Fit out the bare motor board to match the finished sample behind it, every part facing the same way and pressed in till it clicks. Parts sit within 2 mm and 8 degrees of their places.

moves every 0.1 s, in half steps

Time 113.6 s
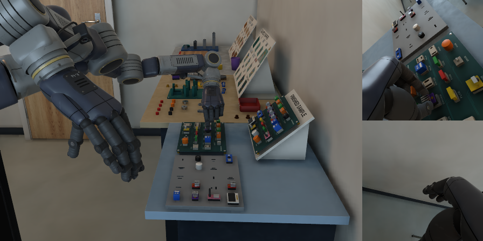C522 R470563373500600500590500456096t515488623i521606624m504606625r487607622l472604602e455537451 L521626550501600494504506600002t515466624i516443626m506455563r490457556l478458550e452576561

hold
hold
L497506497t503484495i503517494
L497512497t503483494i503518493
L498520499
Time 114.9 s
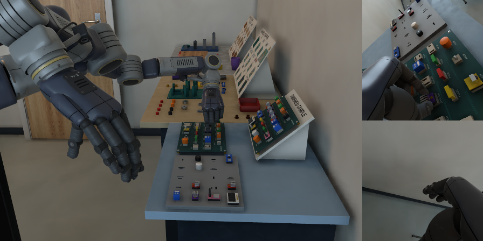C522 R470563372500600500590500456096t515488623i521606624m504606625r487607622l472604602e455537451 L521629550501600494504506600002t514466624i516443626m506455562r490457556l478458550e453577560

L498496499t501502500i501498500
Lt501503500i501497500
Lt500504500i500497500
L497496497t500503500
L497492497t499500500i499496499m500501503r500501502l500501501
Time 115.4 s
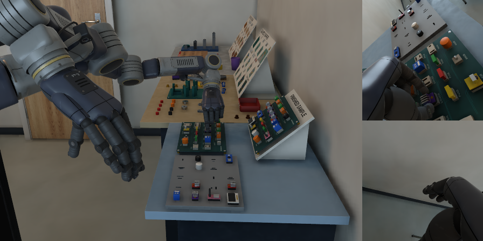C522 R470563373500600500590500456096t515488623i521606624m504606625r487607622l472604602e455537451 L521628550501600494504506600009t515470624i517439626m506455562r490457556l478458550e452577560

L497488497t500499500m500501506r501504504l501502505
L498478499t500500501i499498500m500501504r500501505l500501504
L498470493i498498500m500501507r500501503l501501506
L500468472t500501500i499499500r500499505
L502470447t500501500m500500505l501501503e499500502
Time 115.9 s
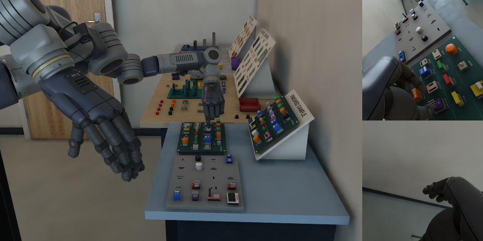C522 R470563373500600500590500456096t515488623i521606624m504606625r487607622l472604602e455537451 L521622547501600494504506600010t515471625i515435625m506457571r490459562l478460557e452576561

L506476421l500501502
L508482403m500500502r500500502
L511488394500502500500l500500501
L511490394r500501501e524508478
L508494394500502500500r500501501
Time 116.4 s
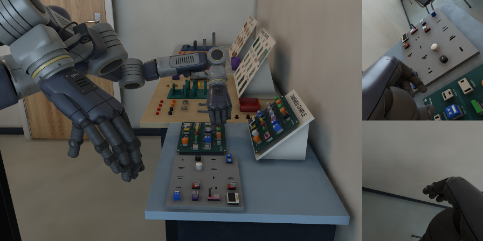C522 R470563373500600500590500456096t515488623i521606624m504606625r487607622l472604602e455537451 L524618521501600495505505600011t515471624i515435625m507457574r490459565l478461559e454579558

L508496394500502500500
L509498396
L509498396500502500500e535500464
L511500394e536496463
L511502394500502500500
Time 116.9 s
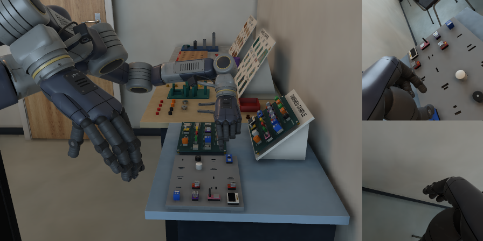C522 R470563373500600500590500456096t515488623i521606624m504606625r487607622l472604602e455537451 L528618492500600495507505600011t515471624i515435625m507457574r490460566l478461559e463580548

L509504396
L508506397
L507510407e530498452
L506512419500502500500e529492453
L505516439
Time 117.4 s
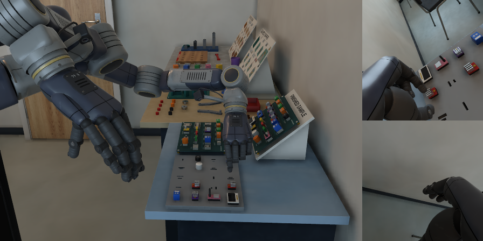C522 R470563373500600500590500456096t515488623i521606624m504606625r487607622l472604602e455537451 L530621466499600496508504600011t515471624i515435625m507457574r490460566l478461559e472580534

L502518460
L500512482
hold
L497498500
hold
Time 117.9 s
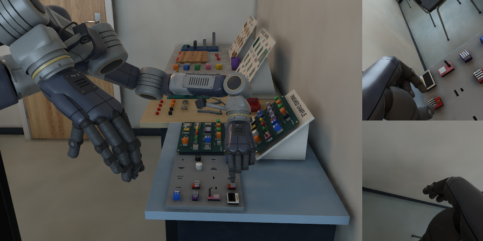C522 R470563373500600500590500456096t515488623i521606624m504606625r487607622l472604602e455537451 L531623460499600496508504600011t515471624i515435625m507457574r490460566l478461559e474581531

L498500499
L498514499
L498526499
L497524500
L499516502t500495500i500503500
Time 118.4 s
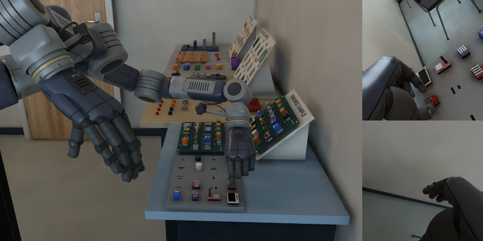C522 R470563372500600500590500456096t515488623i521606624m504606625r487607622l472604602e455537451 L531628460499600496508504600010t515471624i515435625m507457574r490460566l478461559e473582530

L497510500i500504500
L497504497t500495500i500504500
L498500499t500495500i500504500
Lt500495500i500504500
Lt500500499i500505500
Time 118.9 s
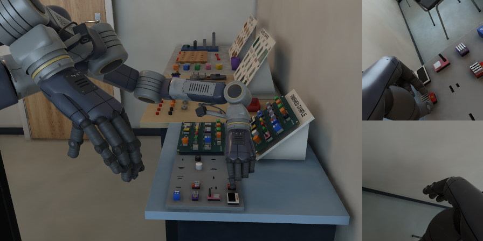C522 R470563373500600500590500456096t515488623i521606624m504606625r487607622l472604602e455537451 L531629460499600496508504600002t515465625i515440626m507457574r490460566l478461559e473583529

Lt500496499i500503499
L497494500t501491497i501507497m500500498r500500498l501500498
L497486500t502485495i502511495m500500497r500500497
L498476499i502511496m500500497r500500497l501500497
L496470502t501487496i502511496m500500497r500500497
